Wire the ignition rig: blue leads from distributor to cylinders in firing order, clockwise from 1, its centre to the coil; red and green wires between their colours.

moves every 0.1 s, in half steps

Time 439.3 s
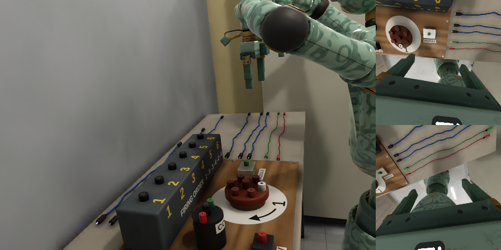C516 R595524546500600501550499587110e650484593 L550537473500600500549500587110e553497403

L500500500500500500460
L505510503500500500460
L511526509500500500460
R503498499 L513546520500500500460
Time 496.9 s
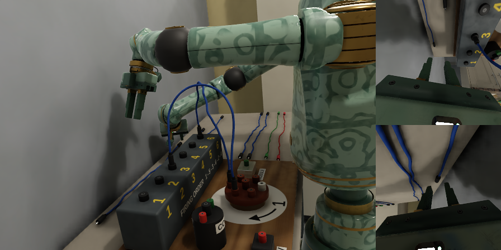C516 R475600547499571570400500498030e542539529 L454545448471591469576502435030e497500398

hold
hold
R502504516500500500503
R502512530
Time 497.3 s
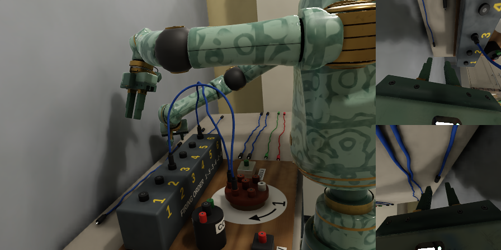C516 R475601549499571570400500498033e542539529 L454545448471591469576502435030e497500398

R502522542
R501530543502502501500
R501532532
R500530514
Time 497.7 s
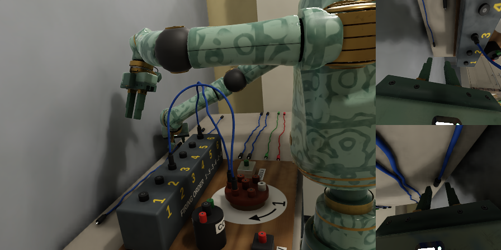C516 R475607557499571571400500499033e542540528 L454545448471591469576502435030e497500398

R501524503
R500516500
R501508498
hold
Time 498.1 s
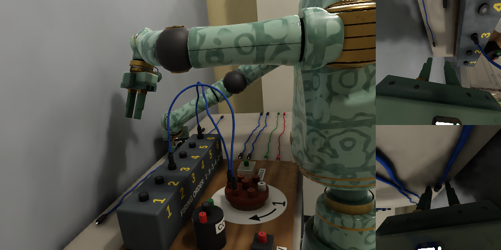C516 R475610557499570571400500498033e541541524 L455545448471591469576502435030e497500398

hold
R501502498498500499467
hold
R501500498
R502500501
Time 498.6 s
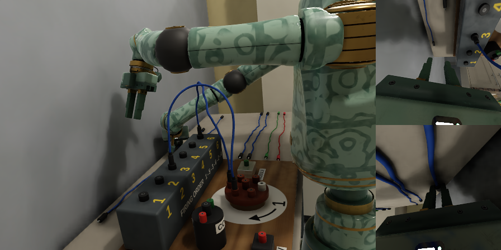C516 R474610557499571571400501498013e541541524 L454545448471591469576502435030e497500398

R502492501
R502482504
R505468510502498501500 L501500498496500502500
R509456513502496501500 L502500497491498506500
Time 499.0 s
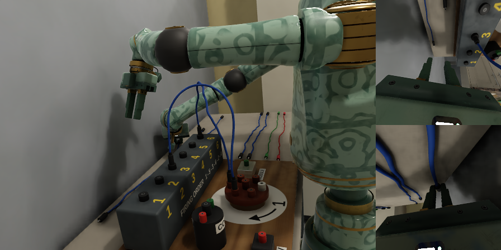C516 R475606558499570571400500498013e543540529 L454545448471590468576502435030e497500399

R508456498500494500500 L504508493484496511500
R511460479500490500500e517486540 L508520491480496516500
R526466467500490500500 L509530489481496514500
R540470464500494500500 L511532490486498510500
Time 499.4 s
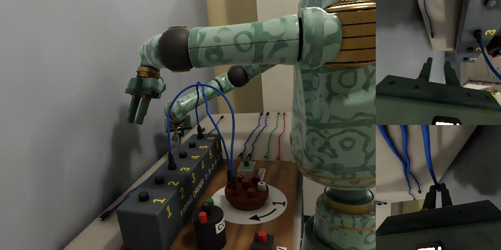C516 R477598556494570571400500492013e548537539 L455548447464583457577501436030e498500402

R539476473501496498500 L510526495491498506500
R531484482 L507518497495498504500
R516492489 L504510498
hold
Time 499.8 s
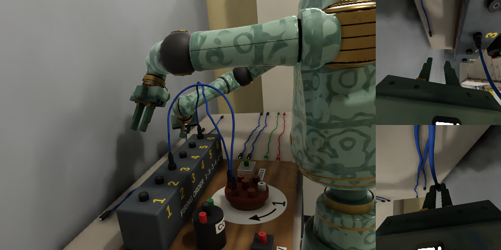C516 R484594550492570571401500489013e552538544 L457553446461578452578500437030e498502403

hold
R502500501
hold
B500495499
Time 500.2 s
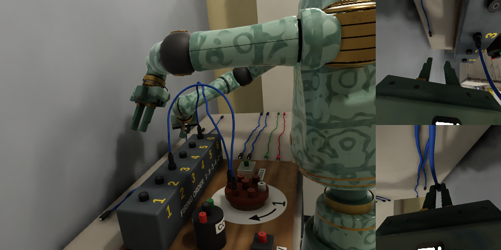C516 R484594550493570571401500489013e552538544 L457554446461579452578500437030e498502403

B501487498
B501478496
B501469494
B501461493
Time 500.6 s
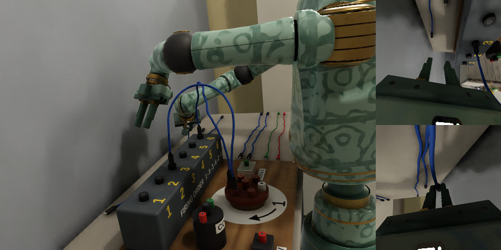C516 R487594558493570571400501490013e556538553 L458554453461579452577500437030e500502413

B502455492
B502450490
B502447490
L502498501 B502445490
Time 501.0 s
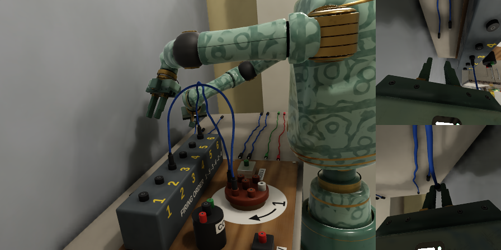C516 R496594585495570571400500493013e564538576 L465554481459579453575500434030e504502437

B502444489
B502444489
B502447490
B502452491
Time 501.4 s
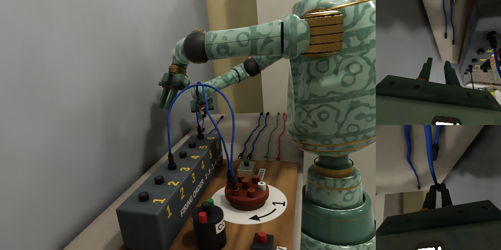C516 R507594612498570571400500496013e574538601 L472553510458579455573500432030e510502464

B502458492
B501464493
B501472495
B501480496
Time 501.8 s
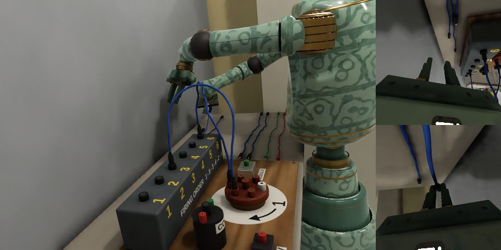C516 R514594630499570571400500498013e581538617 L477553528457578455572500430030e514502482

B501489498
hold
R499496497502500501500
hold
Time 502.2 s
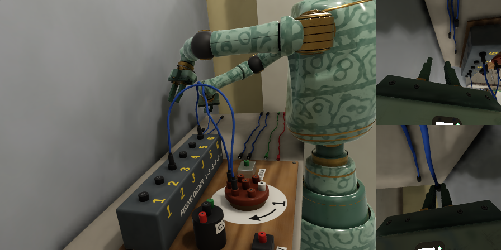C516 R515594633499570571400500499013e582538620 L478553531457579456572500430030e515502485

hold
R502500501
R501500498
hold
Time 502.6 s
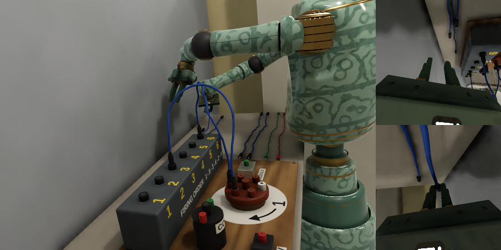C516 R515594633499570572400500499013e582538620 L478553531457579456572500430030e515502485

hold
hold
R500498496 L504510493499496502500
R499498490 L505524484499492502500
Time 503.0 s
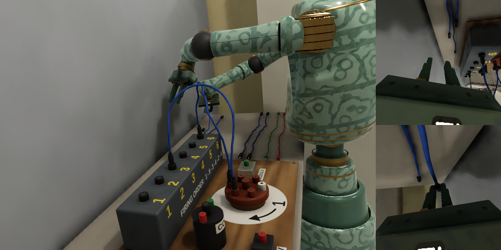C516 R515594632499570572400500499013e582538620 L478555530457578455573500432030e515502485

R499498487 L507538478497492501500
R500496486 L507544474497492501500
R500494486 L505538477499494502500
R499494490 L504528483500496500500
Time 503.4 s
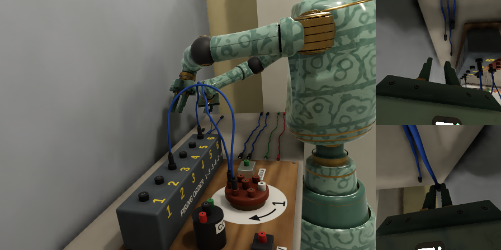C516 R515593629499570572400500499013e581539619 L479564525459577451576500435030e514507483

L501514491
R501498498
hold
hold
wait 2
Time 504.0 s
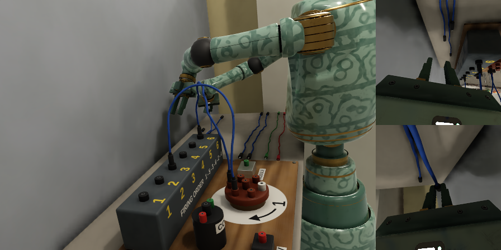C516 R515593629499570572400500499013e581539618 L479565525460577451577500436030e514508482

B500497501
B501491503
L502500501 B501487504
B501489503
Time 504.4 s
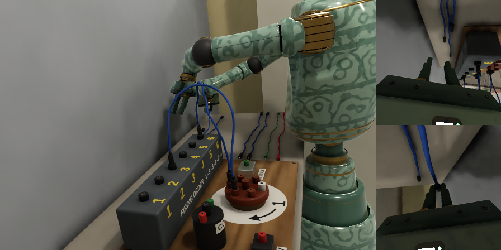C516 R515593632498570571400500498013e581539621 L480565527460577451577500437030e515508484

hold
hold
B500500500
hold
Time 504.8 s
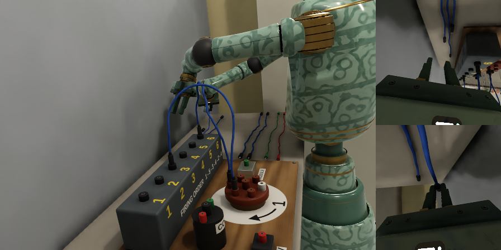C516 R515593632498570572400500498013e581539622 L480565527460577451577500437030e515508485

hold
L500508496500498500500
R498498499 L495520485499494502500
R494500501 L489536476496490502500
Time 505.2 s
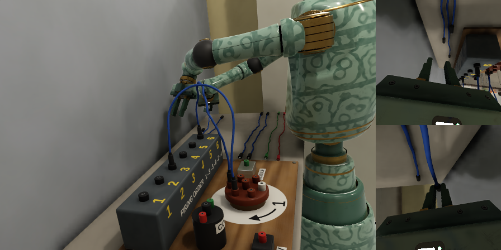C516 R515593632498570572400500498013e581539622 L479568526461577449579500439030e515509485

R492502502 L485550471496486502500
R487502501 L483564463495482504500
R483500504 L480572456495478504500
R481500504 L480574454495478504500
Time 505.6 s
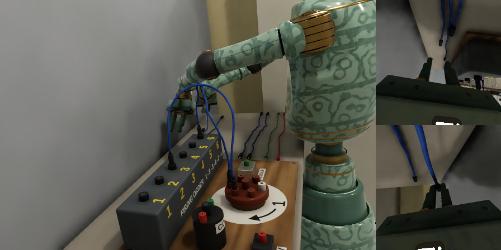C516 R511594633499570572400500498013e579538621 L475583517468574441588499452030e517518486

R476502504 L479572455495480504500
R475500505 L482564462495482504500
R478498505 L487552468495486504500
R482498505 L491538477498492503500
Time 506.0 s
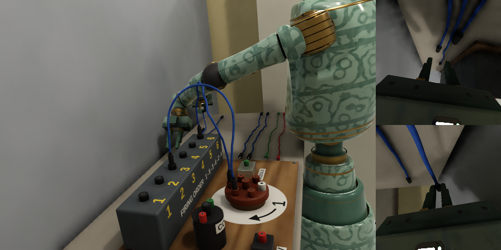C516 R506594634499570572400500498013e575537617 L472596509474570434593500463030e521528489

R487500501 L493524486499496502500
R493500500500502500500 L495512492
hold
hold
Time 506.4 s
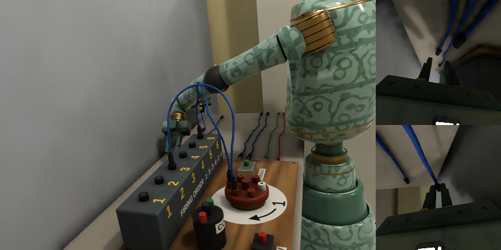C516 R505594634499570572400500499013e573537615 L471599508475570433593500464030e523531490

hold
hold
L499500497500500500492
L495506490
L490516479500502500500
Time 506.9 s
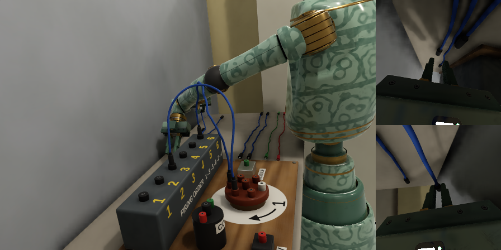C516 R505594635499570572400500499013e573537615 L470600506475570433593500464022e522531490

L486526474502504501500
L486534474502506501500
L490534482
L497528493500504500500
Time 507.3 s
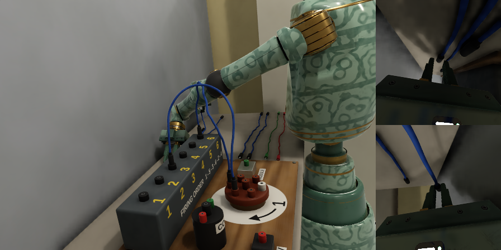C516 R505594634499570572400500499013e573537615 L467607501472570435592500461022e523535488

L500518500500502500500
L500512500
L500506500
hold
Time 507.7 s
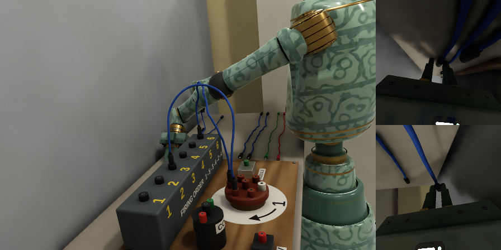C516 R505594635499570572400500499013e574537615 L467609502472570435592500461022e525537490

hold
L500502500500500500478
hold
L501500498
L501500498
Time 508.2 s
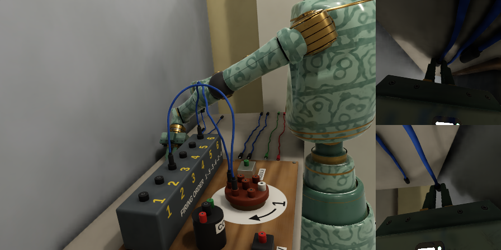C516 R505594635499570572400500499013e573537615 L467609502472570434592500461014e525537490

L502490501
L503478502
R503496499497500501500 L503460507
R506492499494500501500 L503444514504500498500
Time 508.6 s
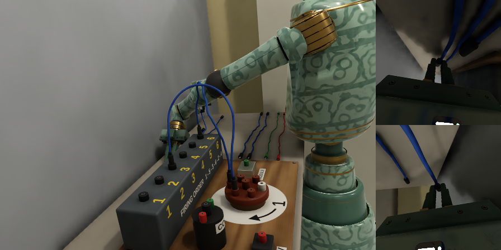C516 R505594634499570571400500499013e574537615 L468606502472570435592500461014e522534487

R509484497492502502500 L504424519507500497500
R514476493488504504500 L503410521508498495500e472440473
R520470487482506505500 L504402519512498493500e471432474
R522468481480506506500 L505400518514498493500e475432469
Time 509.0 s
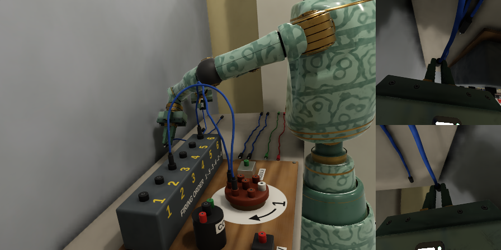C516 R508590633499577564400497501013e577535621 L468586507474576440592500461014e516522481

R523468472477508506500 L504398512517500492500
R523466465472508506500 L503398507518500490500
R524464456469508508500 L503402499518500490500
R525464447467510510500 L503408495521500490500
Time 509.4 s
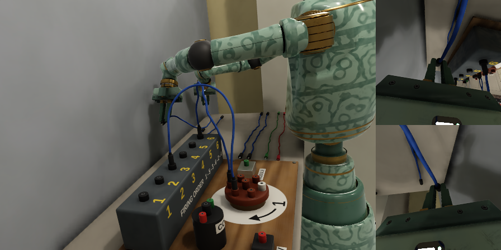C516 R512582625497588547401492508013e583533627 L469565509478584451592500460014e512507472

R523468439467510507500 L506416487522498488500
R519470434467510507500 L506426480522498488500
R516472427466510509500 L503438473521500490500
R517474423466510509500 L505446467521500490500
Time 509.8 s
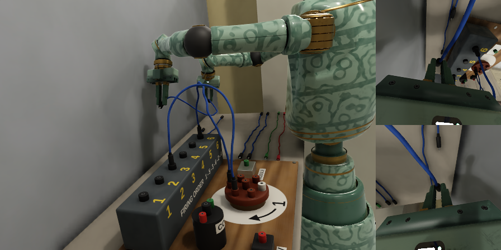C516 R517576611493597524402489518013e586531631 L469549505486593466592500460014e511498460

R514476419466510509500 L506454461521500490500
R514478416466510509500 L507462457524500489500
R513482410466510509500 L505470451524500489500
R509484408466510509500 L506478447521500490500
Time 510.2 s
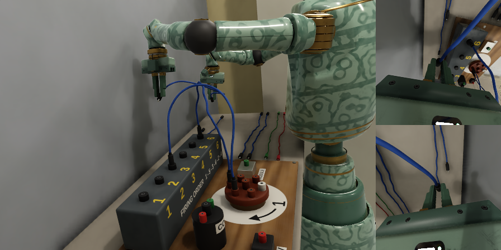C516 R520571596488599504404488527013e588531632 L471541497492598481592500460014e512495444

R508486414470508507500 L506486449518500490500
R507488426474506507500 L505490456514500493500
R505492444480506506500 L504494464512500493500
R503494462486504503500 L502498475508500495500
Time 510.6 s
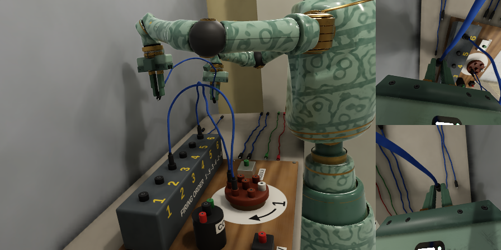C516 R521568577482597482407489536013e588534631 L472538486499600495592499460014e515497432

R501498479 L501498487
R500500496497500501500
L502500501500500500500
R502498501 L502500501
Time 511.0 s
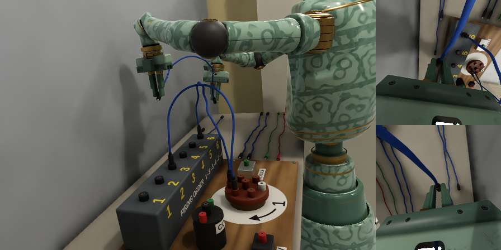C516 R521568575481596479407490536013e588535630 L472538484500600496592499460014e516497431

hold
hold
hold
hold
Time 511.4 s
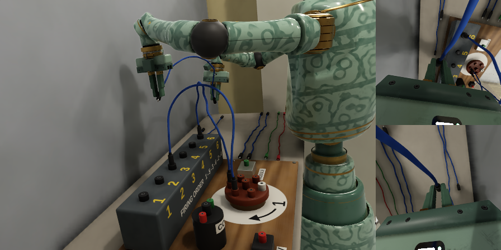C516 R521568575481596479407490536013e588535630 L472538484500600496592499460014e516497430

B499504501
B497511502
B495520503
B494528505
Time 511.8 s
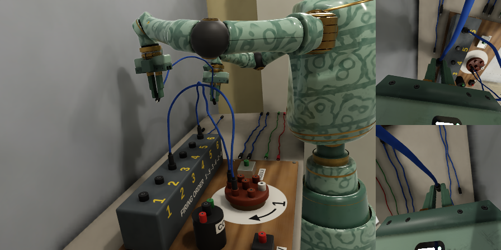C516 R520568568481596479407490536013e587535625 L471538477500600496592499461014e516497425

B492534506
B490540507
B489544508
R501498498502500501500 L502498497502500501500 B489546508
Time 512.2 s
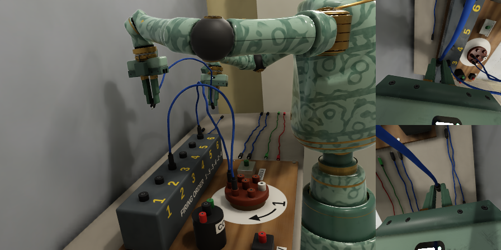C516 R517568547482596479406490534013e582535607 L470538455500600496593499463014e516497405

B489547508
B489547508
B489544508
R501498498 B490540507
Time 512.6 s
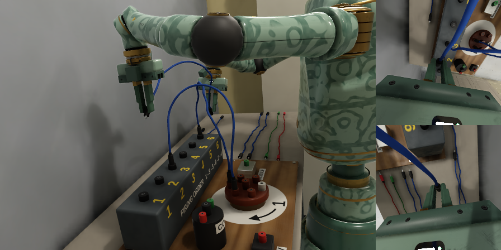C516 R514568523482596479406489531013e577535585 L469538430499600497594499465014e516497382

B491535506
B493528505
B495520504
B497512503
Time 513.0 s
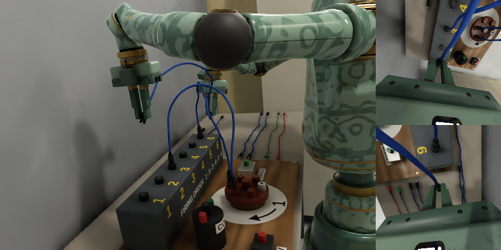C516 R512568510482596479405489530013e575534571 L469538416499600497594500466014e517497367

hold
hold
R507502485494500501500 L501502506506500499500
R512504463492502502500 L501508503512500496500
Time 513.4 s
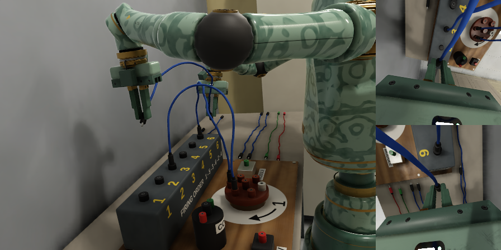C516 R513568508482595476405490530013e575535570 L470538417500600500594500466014e517498365

R516506442489504502500 L500514500519500493500
R521508428483504504500 L500518504524500492500
R525510416481504504500 L500522507528500490500
R526512408478506505500 L501524506531500489500
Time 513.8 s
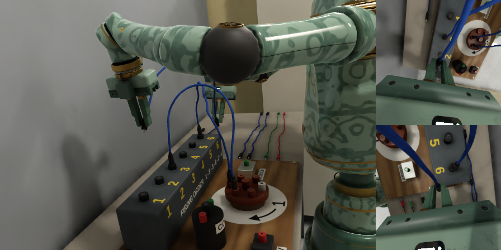C516 R518570491478591465407491535013e574541566 L469543418508598519594499466014e519503362

R526512400478506505500e501552458 L502526504531502489500
R526512400478506505500 L503528502531502489500
R523514401478506505500 L503530502534500488500
R522516400478504505500 L504532500534500488500
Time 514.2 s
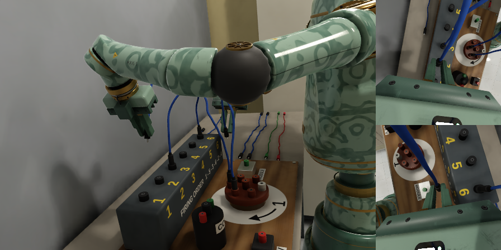C516 R523574469474584452409495541013e574552556 L470550418516589542594499465014e521511358

R519518400478504505500 L507534497531500489500
R515518403478506505500 L506536494528500490500
R513520406481506504500e518552431 L507540493525500490500
R511522409483504504500 L509542489523500491500
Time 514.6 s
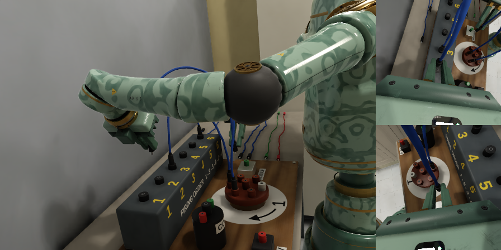C516 R527578447470575441410499545013e577563542 L471558417523577559594499465014e524518355

R505520422486504503500 L509538487519500493500
R501516439491502503500 L508532488512500496500
R500514460 L507524493507500497500
R500510478497500501500 L506514494
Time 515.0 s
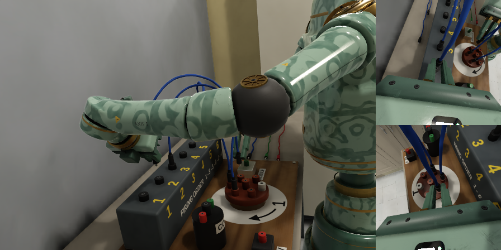C516 R527581436468571437411500546013e579568531 L473564415525571566594499465014e526523354

R501504491 L502506497
hold
hold
hold
